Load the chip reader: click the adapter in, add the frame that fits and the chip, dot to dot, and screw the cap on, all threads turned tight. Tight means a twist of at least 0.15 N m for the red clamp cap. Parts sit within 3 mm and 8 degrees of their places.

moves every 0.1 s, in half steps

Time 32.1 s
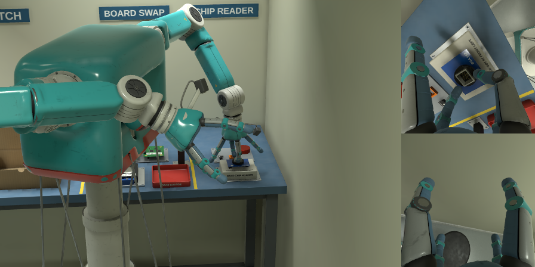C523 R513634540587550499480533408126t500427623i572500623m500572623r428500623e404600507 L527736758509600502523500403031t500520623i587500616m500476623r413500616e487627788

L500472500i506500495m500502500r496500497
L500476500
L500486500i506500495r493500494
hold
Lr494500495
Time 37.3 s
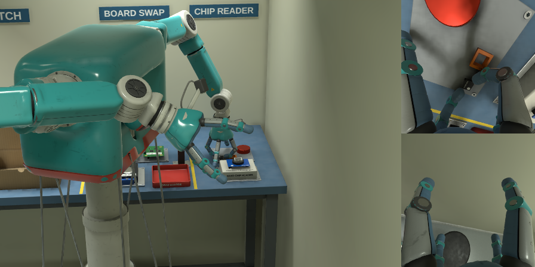C523 R513634540587550499480533408126t500427623i572500623m500572623r428500623e404600507 L515750788499600500596501474021t500517611i596500609m500483612r408500612e482633789

Lt500496500m500506500
Lt500495500m500506500
Lt500500499m500502498
Lt500499498i499500501m500504497r498500498
Li497500502r499500499
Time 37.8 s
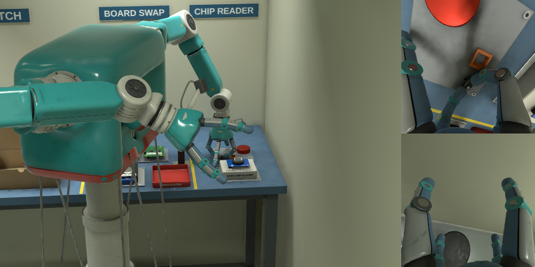C523 R513634540587550499480533408126t500427623i572500623m500572623r428500623e404600507 L515750788499600500596501474014t500515611i596500609m500488611r408500612e482633789

Lt500497498i496500503m500504498r500500499
L498496500t500497499i496500503r499500500
L500494500i495500504r499500499
L500488498
L505466489500496500500i496500503r501500501
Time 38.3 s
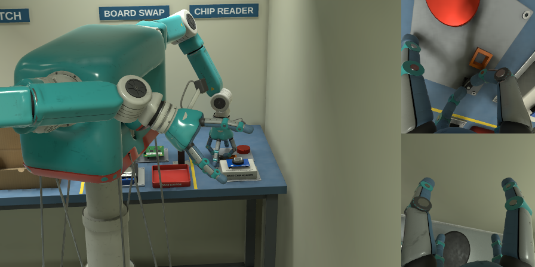C523 R513634540587550499480533408126t500427623i572500623m500572623r428500623e404600507 L515749788499600500596501474014t500514611i589500614m500487611r409500613e482632789

L511442476502490500500r503500502
L526434448500484500500
L537442423500480500500r501500500
L543460408500476500500r502500501
L543476406500474500500
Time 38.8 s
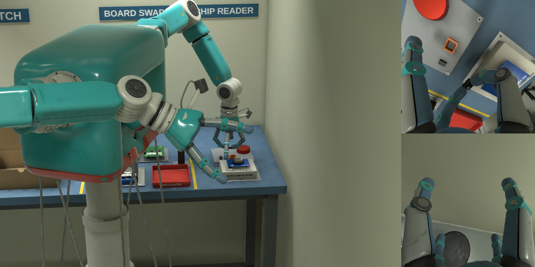C523 R513634540587550499480533408126t500427623i572500623m500572623r428500623e404600507 L523736773499600500599501488014t500514611i587500616m500487611r412500615e485622788

L538496417500478500500
L529508438500482500500
L514508466
hold
L500498500
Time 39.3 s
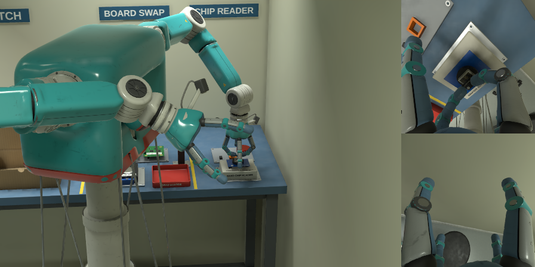C523 R513634540587550499480533408126t500427623i572500623m500572623r428500623e404600507 L529736759499600500600501501014t500514611i587500616m500487611r413500616e488630787

hold
hold
L498502502500506500500
L498506502500510500500
L498508500500508500500
L498508500
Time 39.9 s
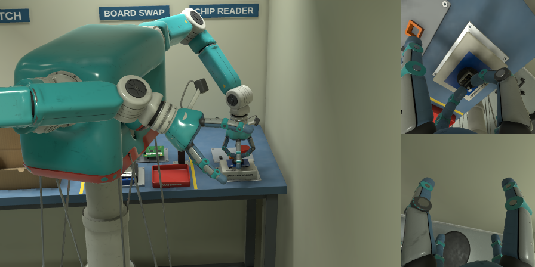C523 R513634540587550499480533408126t500427623i572500623m500572623r428500623e404600507 L529738759499600500600501496014t500514611i587500616m500487611r413500616e488631787

L498506500
hold
L500500500
hold
hold
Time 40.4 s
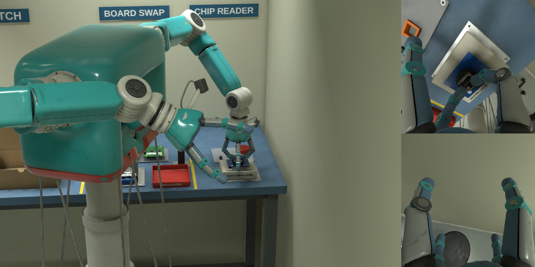C523 R513634540587550499480533408126t500427623i572500623m500572623r428500623e404600507 L529739759499600500600501496014t500514611i587500616m500487611r413500616e488632787

hold
Lt500498499m500502499
Lt500499500m500501500
Lt500502500m500498500
Lt500503500m500497500
Lt500505500m500495500
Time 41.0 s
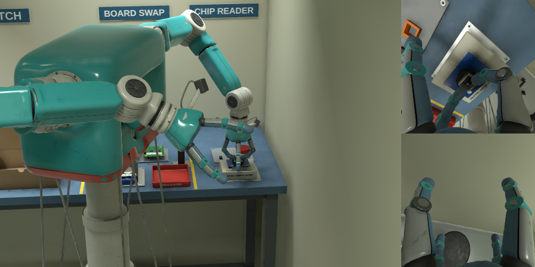C523 R513634540587550499480533408126t500427623i572500623m500572623r428500623e404600507 L529739759499600500600501496016t500516612i587500616m500486612r413500616e488632787

Lt500505500i504500497m500493500r495500497
Li507500495r493500495
Li507500494r493500495
Li505500496m500499500r496500496
Li502500498
L498492500i503500497r497500497
